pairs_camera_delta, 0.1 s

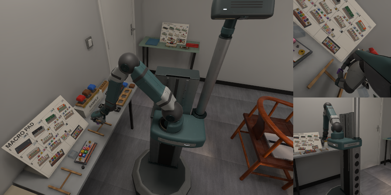R -353 188 1105, -6 75 66, -95 -25 20, 5, tips 18 32 107, 18 60 108, 6 45 63. Base. Camera 1691, 1 -76 -65

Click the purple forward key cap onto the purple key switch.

position x=+0 y=+0 z=+0 rotation rx=+0.0 ry=+0.1 rz=+0.0 grip=-5 thumb thumb_x=+0 thumb_y=+8 thumb_z=-4 index index_x=+1 index_y=-6 index_z=-3 middle middle_x=+0 middle_y=+0 middle_z=+0 | base forward=+53 left=+0 turn_left=-0.2
